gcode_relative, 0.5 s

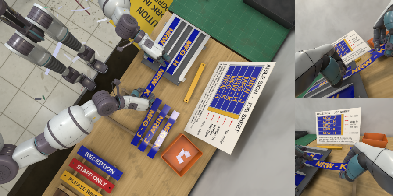R 612 62 70, 0 58 -82, 100 1 0, 15, tips 21 33 153, 23 83 155, 9 54 93. L 603 230 85, 60 -1 -80, -80 -1 -60, 0, tips 29 -54 100, 26 -60 154, 8 -54 93. Base. Camera 670 -19 1041, -4 6 -100, 83 55 0

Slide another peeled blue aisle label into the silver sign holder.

T1 G91 G1 X0.2 Y10.2 Z0.9 A0.0 B0.0 C0.0 S15.0
T2 G91 G1 X0.2 Y7.2 Z-43.6
M100 (base) -0.1 -0.1 0.0
